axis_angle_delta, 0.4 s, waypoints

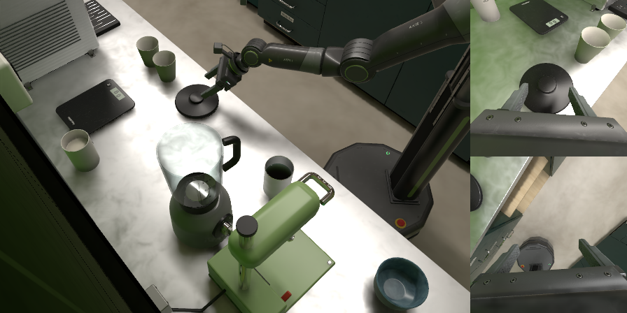R 641 -236 233, 0 0 -100, 0 -100 0, 110. L 743 68 95, 71 -3 -70, -4 -100 0, 74. Camera 593 963 1034, 4 -55 -83, -100 -6 -1

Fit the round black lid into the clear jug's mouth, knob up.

right position: 0.0 0.0 -2.9
left position: 0.0 0.0 0.0; rotation: -0.04 0.95 0.32 0.1
